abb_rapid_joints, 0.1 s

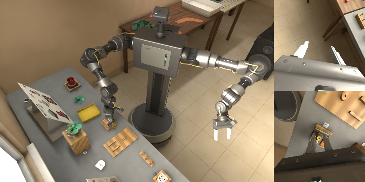R joints 103 15 -126 92 -57 12 -121, 553 -162 91, 0 0 -100, 96 29 0, 24. L joints -29 100 13 122 -55 -33 -29, 448 573 156, 50 29 -82, 50 -87 0, 73. Torso joints 742. Base. Camera 1200 288 1216, -63 -25 -73, -38 92 1
T_ROB_R: MoveAbsJ [103.0,15.0,-126.2,91.8,-56.8,11.5,-120.9], vmax, fine, tool0;
T_ROB_R: g_MoveTo 24.1;
T_ROB_L: MoveAbsJ [-29.0,100.2,12.7,122.3,-55.0,-32.7,-29.2], vmax, fine, tool0;
T_ROB_L: g_MoveTo 72.9;
Set_torso [741.9];
Set_base [0.0,0.0,0.0];

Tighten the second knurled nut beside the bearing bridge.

T_ROB_R: MoveAbsJ [102.9,14.9,-126.2,91.5,-56.8,11.6,-121.5], vmax, fine, tool0;
T_ROB_R: g_MoveTo 0.1;
T_ROB_L: MoveAbsJ [-29.3,100.3,12.7,122.2,-54.7,-32.8,-29.2], vmax, fine, tool0;
